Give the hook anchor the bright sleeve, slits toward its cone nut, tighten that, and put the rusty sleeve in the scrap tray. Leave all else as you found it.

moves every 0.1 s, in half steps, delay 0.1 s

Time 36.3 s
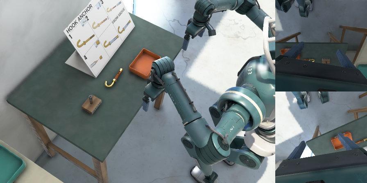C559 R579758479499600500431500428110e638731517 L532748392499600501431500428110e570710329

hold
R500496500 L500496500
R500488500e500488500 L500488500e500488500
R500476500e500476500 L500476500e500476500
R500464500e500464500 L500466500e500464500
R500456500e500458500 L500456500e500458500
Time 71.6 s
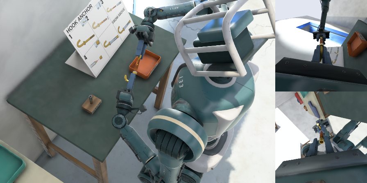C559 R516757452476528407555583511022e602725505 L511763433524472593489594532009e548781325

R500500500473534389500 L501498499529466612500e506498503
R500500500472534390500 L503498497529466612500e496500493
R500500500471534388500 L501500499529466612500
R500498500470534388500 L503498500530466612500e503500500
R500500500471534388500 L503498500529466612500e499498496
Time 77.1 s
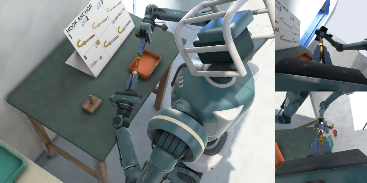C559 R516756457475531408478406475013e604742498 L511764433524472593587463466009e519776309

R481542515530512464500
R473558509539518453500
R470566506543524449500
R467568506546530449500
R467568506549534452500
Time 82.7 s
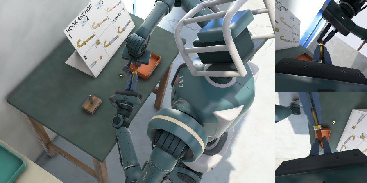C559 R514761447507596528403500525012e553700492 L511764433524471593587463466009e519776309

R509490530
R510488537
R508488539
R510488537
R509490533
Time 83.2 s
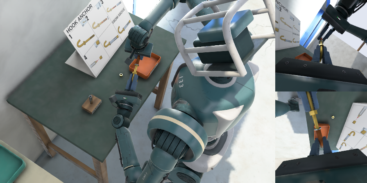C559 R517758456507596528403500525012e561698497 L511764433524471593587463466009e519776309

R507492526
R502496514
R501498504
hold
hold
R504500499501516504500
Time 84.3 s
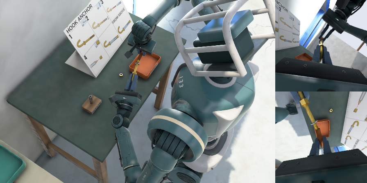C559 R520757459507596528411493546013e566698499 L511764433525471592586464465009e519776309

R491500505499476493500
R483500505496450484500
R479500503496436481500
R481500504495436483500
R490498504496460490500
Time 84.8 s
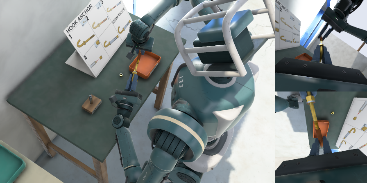C559 R517757460508596528402502518012e564698499 L511764433524471593587463467009e519776309

R498498504499488496500
R508498500503522506500e504492502
R513500496505544514500
R512500495502536511500
R506500497
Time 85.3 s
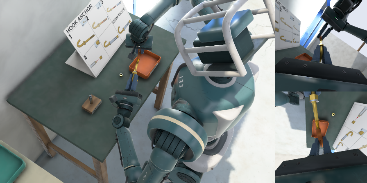C559 R517757460507596528402500522012e565698499 L511764433524471593587463466009e519776309

R501500501500504500500
R500500500
hold
R501500501
R502496511
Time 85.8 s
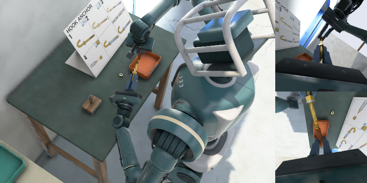C559 R518757460507596528403500525012e565698499 L511764433524471593587463466009e519776309

R506492521
R507490531
R510490537
R511496539500502500500
R513506537499504501500
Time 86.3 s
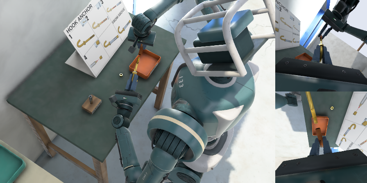C559 R520755468507596528403500525012e572697502 L511764433524471593587463466009e519776309

R513530534494510505500
R514554533490516507500
R517576530486520508500
R517590528484524509500
R519598526483526511500
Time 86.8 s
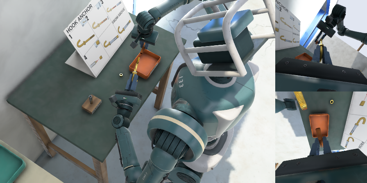C559 R524771477505598517408498540012e584706506 L511764433524471593587463466009e519776309

R517600525481526509500e546536506
R517596525483524508500
R515590522484522506500
R512576516488518505500
R508556512493512504500
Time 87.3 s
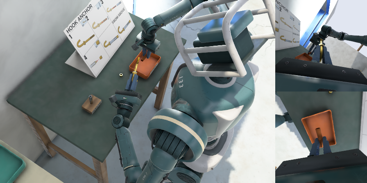C559 R528795483501600502419499558012e593715507 L511764433524472593587463466009e519776309

R503530506
hold
R499500499500500500500
hold
R500502500
R500514500
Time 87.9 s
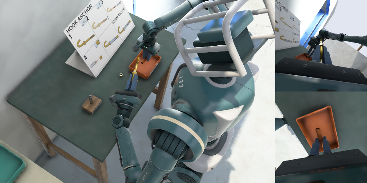C559 R528799484500600500420500560012e594717506 L511764433524471593587463466009e519776309

R501528499
R501538499
R501540499
R501532499497500500500
R501522499
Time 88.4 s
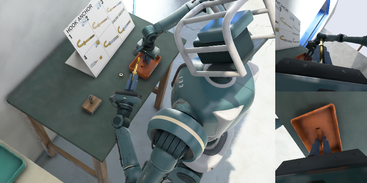C559 R528808484500600500420500560012e592721505 L511764433524471593587463466009e519776309

R500512497500500500500
hold
R500500500
hold
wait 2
R500500500500500500514
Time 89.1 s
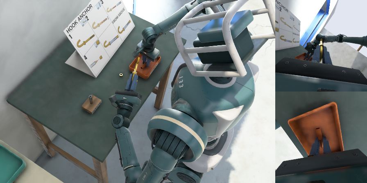C559 R528810483500600500420500560012e592721505 L511764433524471593587463466009e519776309

R500500500500500500513
hold
hold
hold
hold
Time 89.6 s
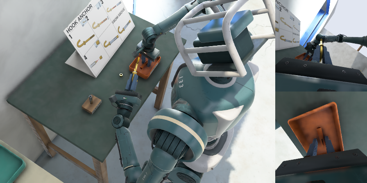C559 R528810483500600500420500560025e592721505 L511764433524471593587463466009e519776309

hold
hold
R500478500500500500504
R497456500500500500510
R489442497
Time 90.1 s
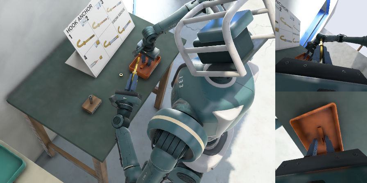C559 R528805483500600500420500560035e593720506 L511764433524471593587463466009e519776309

R475440491500498500500
R453446478500494500500e458476498
R432456470500490500500e432484492
R415466464500490500500 L500500500
R407474458500488500500
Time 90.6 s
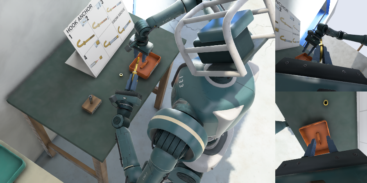C559 R514792477500600500417500556035e581715504 L511764433524471593587463466009e519776309

R404476452500488500500
R407478447500488500500
R419482436500488500500
R428486425501488501500
R435488415501490501500
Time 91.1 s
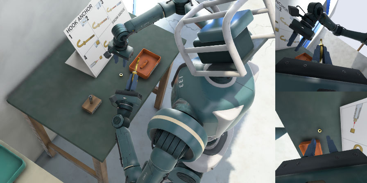C559 R491787461501600500411501546035e557716493 L512764433524471593587463466009e519776309

R440490411499492501500
R444492410499492501500
R444496413501492501500
R442498417501494501500
R440502420
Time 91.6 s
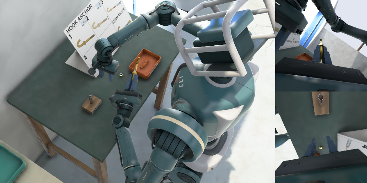C559 R476785438500600500408500540035e539717476 L512764433524471593587463466009e519776309

R442502426500498500500
R443502427
R452502439
R464502452500498503500
R480500475
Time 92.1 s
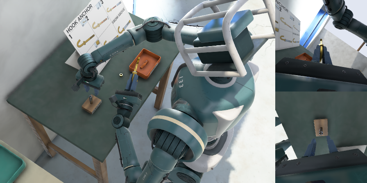C559 R463786421500600500408500538035e528719455 L511764433524471593587463466009e519776309

R493500493
hold
hold
hold
R500506500500482500500
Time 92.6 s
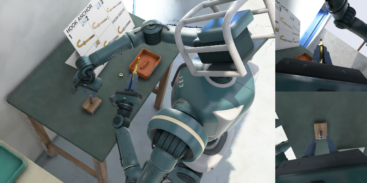C559 R462786420500600500408500538035e527719454 L512764433524471593587463466009e519776309

R500514500499460499500
R500522500499444499500
R500526500499432501500
R501528499499428501500
R503530500500430500500
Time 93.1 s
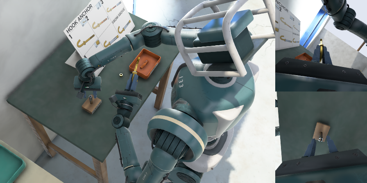C559 R462791420500600500401500487035e527721452 L512764433524471593587463466009e519776309

R501528499500440500500
R499522499500452500500
R500512500500472500500
R500504500
hold
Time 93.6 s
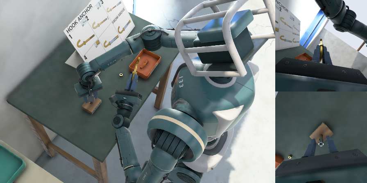C559 R462796420501600500411500454035e527724450 L512764433524471593587463466009e519776309

hold
R500498500499500501488
R500498500500500503464
hold
hold
hold
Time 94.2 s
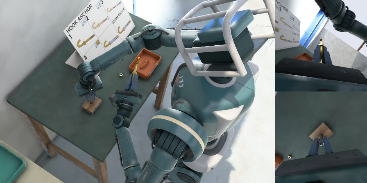C559 R462796420499600500411499454013e528723451 L512764433524471593587463466009e519776309

hold
hold
R500488500
R500476500
R500464500
R501458501
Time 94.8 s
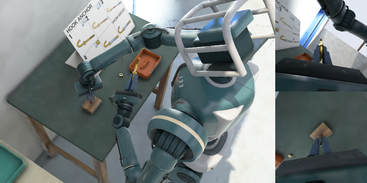C559 R462793420499600500411499454013e528721453 L512764433524471593587463466009e519776309

R504456504
R508458512497500500500
R523466531494498500500
R539472551493496501500
R554482570489496502500
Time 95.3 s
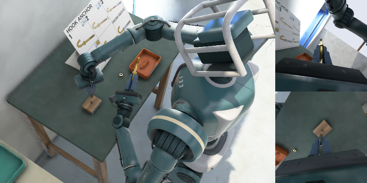C559 R464783423499600498412498453013e529717460 L511764433524471593587463466009e519776309

R565486582486496502500
R570488588481494504500
R570484585479492506500
R572478581470490509500
R573472577461486511500
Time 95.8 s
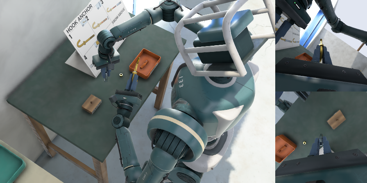C559 R483778446494598481415485449013e555716492 L511764433524471593587463466009e519776309

R574468571455484517500
R574464568451484521500
R574458562450484522500
R573454552447484525500
R568450538444484527500
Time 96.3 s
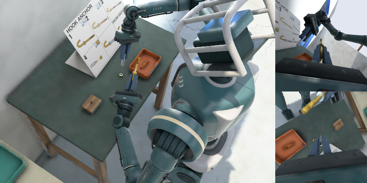C559 R502768464484579441428450452013e588722505 L512764433524472593587463466009e519776309

R564446528444486530500e579512503
R557448515445488532500e564512498
R551454505451490529500
R534468487461492522500
R518484475475496515500
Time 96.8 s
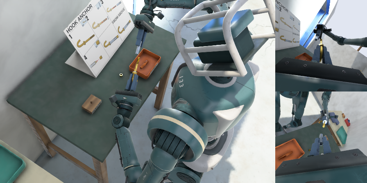C559 R518755469476538411451415478013e605725504 L512764433524472593587463466009e519775309

R504498469487498507500
R497504473
R496504484
R497502494
hold
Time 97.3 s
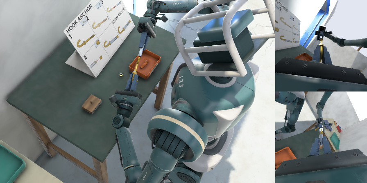C559 R519754463476529407456412484013e605727504 L511764433524471593587463466009e519775309

hold
R499498499
R499496496
R499498496
R499500496
R499502496
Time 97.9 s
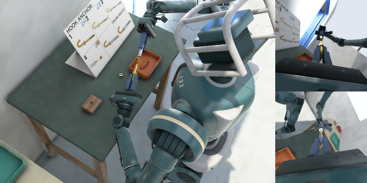C559 R518754462476529407456412484013e605727504 L512764433524471593587463466009e519775309

R499502493
R498504491
R496504490
R499502493
hold
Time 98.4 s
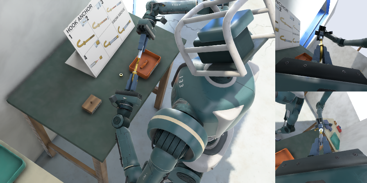C559 R518755460476529407456412484013e605728504 L512764433524471593587463466009e519775309

hold
hold
R496504487
R493508474
R490512460
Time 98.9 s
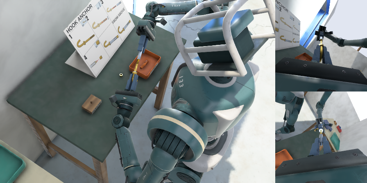C559 R517756457476529407456412484013e604728504 L512764433524471593587463466009e519775309

R489514456
R489514453
R488512457e486506499
R491508467
R494506479
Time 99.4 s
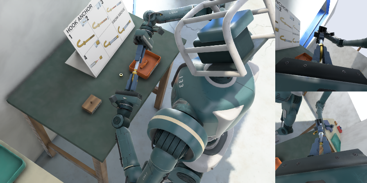C559 R514759446476529407456412484013e601731503 L512764433524471593587463466009e519776309

R498504489
hold
hold
R500500500500500500515
R500500500500500500513
hold
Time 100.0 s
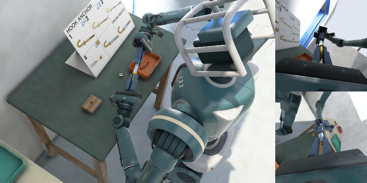C559 R514760445476529407456412484019e601731503 L512764433524471593587463466009e519776309

hold
hold
hold
R505496514500500500504
R509490530
R512486546
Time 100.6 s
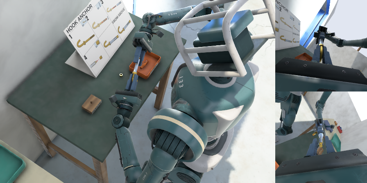C559 R514759446476529407456412484028e601731503 L511764433524471593587463466009e519776309

R512486551501500499500
R506496551507502493500
R500510541515502486500
R488532528528506474500
R475550515538512465503
